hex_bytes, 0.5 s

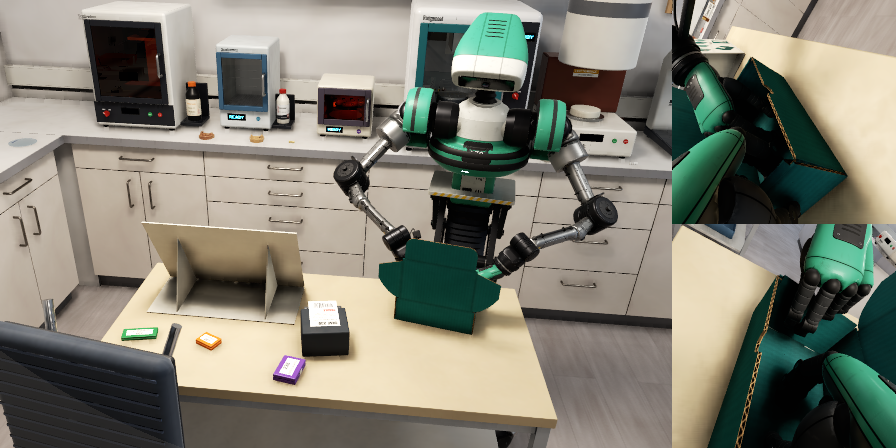R 289 962 1417, 0 100 -1, 85 0 -53, 32, tips 16 28 122, 23 75 124, 6 73 124, -10 40 65, -21 40 58. L 418 940 1383, -9 96 -27, 95 0 -30, 11, tips 15 -35 123, 23 -61 124, 7 -61 124, -10 -44 56, -22 -41 52. Base. Camera 1818, 1 45 89, 100 -3 0

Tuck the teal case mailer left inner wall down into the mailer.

80080080080080080093E80080080080080080080080080080080080080080080081D7FF86B800800800FFF7F385783380A7CE8147FB7D78197FE8007E87F87F27ED800800800
